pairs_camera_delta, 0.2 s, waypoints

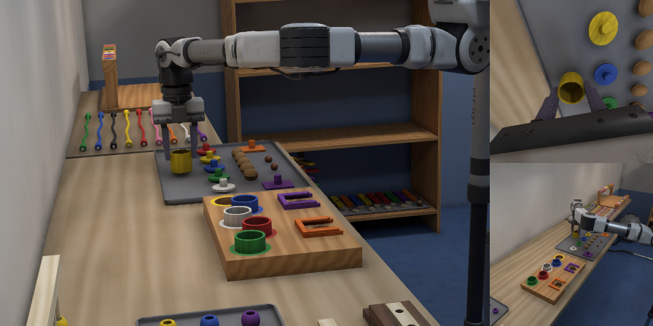R -142 -21 1809, 4 97 24, 99 -8 14, 47. Base. Camera 481, -5 -97 -25

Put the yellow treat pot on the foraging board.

position x=+9 y=-24 z=-27 rotation rx=-0.1 ry=+0.0 rz=-0.1 grip=-10 | base forward=+0 left=+0 turn_left=+0.0
